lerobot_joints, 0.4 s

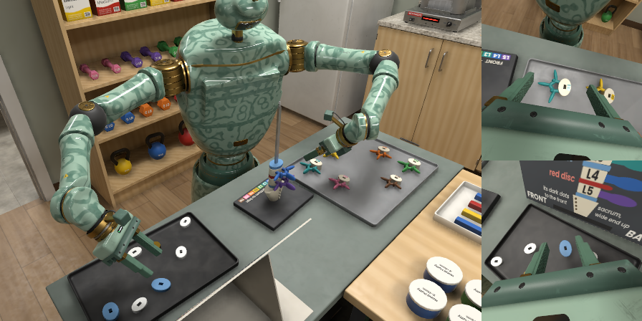R joints 108 60 -105 55 -60 76 -100, 658 -442 845, 37 57 -73, 85 -53 1, 51. L joints 115 39 -113 96 -78 107 -148, 429 165 838, -65 -21 -73, -31 95 0, 102. Torso joints 174. Base. Camera 1227 -463 1503, -75 32 -58, 40 91 -1
{"right_j1.pos": 108.4, "right_j2.pos": 60.4, "right_j3.pos": -104.9, "right_j4.pos": 54.8, "right_j5.pos": -60.4, "right_j6.pos": 76.0, "right_j7.pos": -99.7, "right_grip.pos": 47, "left_j1.pos": 115.2, "left_j2.pos": 39.0, "left_j3.pos": -112.7, "left_j4.pos": 96.0, "left_j5.pos": -78.3, "left_j6.pos": 106.6, "left_j7.pos": -148.1, "left_grip.pos": 93, "t1.pos": 173.7, "forward.pos": 0.0, "left.pos": 0.0, "turn_left.pos": 0.0}

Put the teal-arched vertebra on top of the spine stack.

{"right_j1.pos": 108.3, "right_j2.pos": 60.3, "right_j3.pos": -104.9, "right_j4.pos": 54.7, "right_j5.pos": -60.4, "right_j6.pos": 76.0, "right_j7.pos": -99.8, "right_grip.pos": 47, "left_j1.pos": 114.1, "left_j2.pos": 37.5, "left_j3.pos": -111.5, "left_j4.pos": 96.1, "left_j5.pos": -77.8, "left_j6.pos": 104.6, "left_j7.pos": -145.1, "left_grip.pos": 93, "t1.pos": 173.7, "forward.pos": 0.0, "left.pos": 0.1, "turn_left.pos": 0.0}
